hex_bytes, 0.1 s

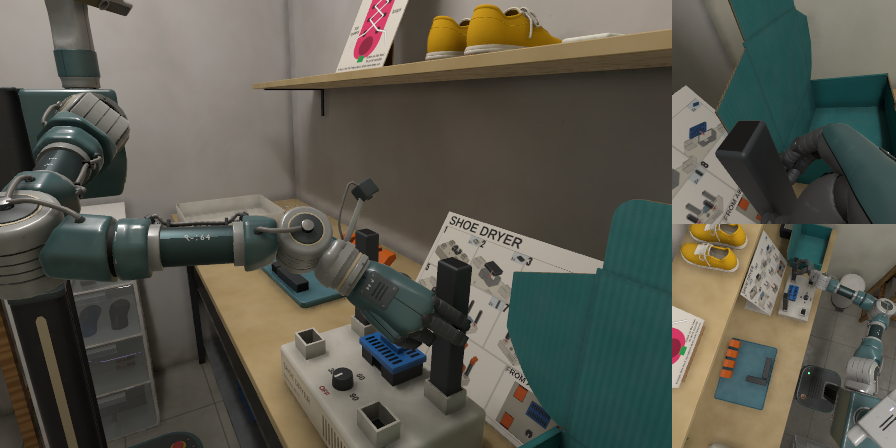R 145 287 480, 68 63 37, 47 1 -88, 33, tips 15 21 124, 24 69 126, 6 69 126, -10 43 56, -22 42 51. Base. Camera 497, 0 30 96, 100 1 0

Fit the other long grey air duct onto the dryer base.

7DE80581F800800800D02800800800800800800800800800800800800800800800800800800
